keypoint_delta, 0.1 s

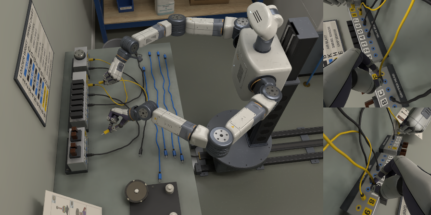R -301 1218 1005, -78 63 -4, 13 10 -99, 0, tips 15 37 125, 16 57 126, 6 44 67, -10 42 59, -21 40 54. L -249 1218 728, -64 60 -48, 54 -10 -84, 0, tips 14 -36 124, 16 -55 125, 7 -45 63, -10 -43 56, -22 -42 51. Base. Camera 1322, -1 82 57, 100 2 0

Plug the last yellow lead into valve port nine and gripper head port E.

R490500516499500502499500502t501507498i500494498m500500500r500500499l500500500 L491499484484502525490503528t501490497i501511496m500500500r500500501l501500501 B500500500
